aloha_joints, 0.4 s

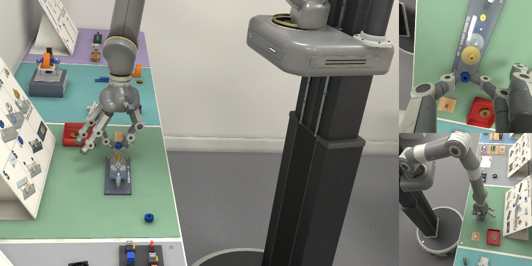R joints 20 58 0 113 -1 10 -28, 480 -151 834, 0 0 -100, 100 7 0, 16, tips 0 -22 175, 30 103 173, 0 18 177, -30 105 172. Torso joints 936. Camera 750 1143 1502, -33 -84 -43, -94 33 10
[0.342, 1.013, -0.004, 1.979, -0.016, 0.175, -0.481, 0.11, 0.000, -0.022, 0.175, 0.030, 0.103, 0.173, 0.000, 0.018, 0.177, -0.030, 0.105, 0.172, 0.936]

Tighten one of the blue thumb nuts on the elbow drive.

[0.270, 1.015, -0.086, 1.977, 0.415, 0.196, 0.026, 0.01, 0.000, -0.011, 0.171, 0.030, 0.108, 0.170, 0.000, 0.004, 0.171, -0.030, 0.100, 0.175, 0.936]
